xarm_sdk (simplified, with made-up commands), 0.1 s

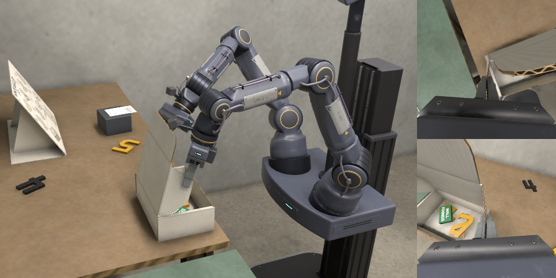R 592 -86 174, 70 24 -67, 42 -90 12, 2. L 598 197 186, 32 -3 -95, -43 -90 -12, 2. Base. Camera 975 1242 844, -35 -83 -43, -93 38 2
right.set_servo_cartesian([592.0, -86.1, 174.2, 170.3, -46.8, 32.2])
right.set_gripper_position(17)
left.set_servo_cartesian([597.6, 196.9, 186.2, -172.9, -17.5, -27.8])
left.set_gripper_position(17)
base.move(0.0, 0.0, 0.0)

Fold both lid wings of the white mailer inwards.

right.set_servo_cartesian([585.5, -70.6, 170.1, 174.7, -49.5, 15.4])
right.set_gripper_position(0)
left.set_servo_cartesian([590.8, 183.8, 183.3, -176.6, -20.7, -13.0])
left.set_gripper_position(4)
base.move(-0.1, 0.1, 0.0)
